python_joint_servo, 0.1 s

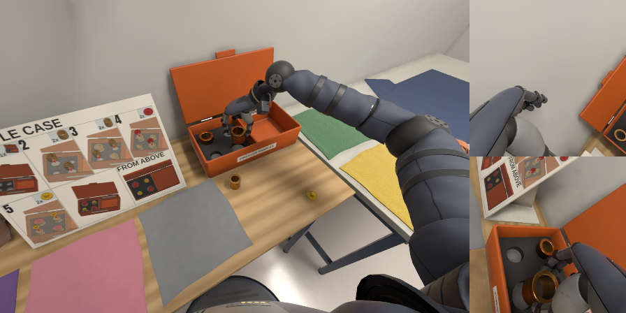R joints 77 37 -74 91 89 -62 -15, 579 -81 969, 0 0 -100, 43 90 0, 42, tips 15 14 124, 24 71 126, 6 71 125, -10 43 56, -22 42 51. L joints 133 14 -85 48 90 -98 34, 600 114 1398, 0 0 -100, -100 0 0, 96, tips 15 12 123, 21 -106 124, 4 -106 125, -13 -107 122, -28 -104 102. Torso joints 678. Base. Head -8 50. Camera 127 -11 1385, 64 -9 -77, -14 -99 0
right.servo_j([1.349, 0.650, -1.291, 1.583, 1.549, -1.087, -0.261])
right.gripper.move(0.042)
right.move_thumb(0.015, 0.014, 0.124)
right.move_index(0.024, 0.071, 0.126)
right.move_middle(0.006, 0.071, 0.125)
right.move_ring(-0.010, 0.043, 0.056)
right.move_little(-0.022, 0.042, 0.051)
left.servo_j([2.313, 0.240, -1.492, 0.830, 1.571, -1.709, 0.593])
left.gripper.move(0.096)
left.move_thumb(0.015, 0.012, 0.123)
left.move_index(0.021, -0.106, 0.124)
left.move_middle(0.004, -0.106, 0.125)
left.move_ring(-0.013, -0.107, 0.122)
left.move_little(-0.028, -0.104, 0.102)
torso.move(0.678)
base.move(0.000, 0.000, 0.000)
head.move(-0.139, 0.874)

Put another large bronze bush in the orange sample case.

right.servo_j([1.320, 0.649, -1.299, 1.581, 1.528, -1.061, -0.269])
right.gripper.move(0.028)
right.move_thumb(0.016, 0.036, 0.121)
right.move_index(0.022, 0.059, 0.123)
right.move_middle(0.005, 0.062, 0.122)
right.move_little(-0.021, 0.042, 0.051)
left.servo_j([2.314, 0.242, -1.492, 0.833, 1.572, -1.710, 0.595])
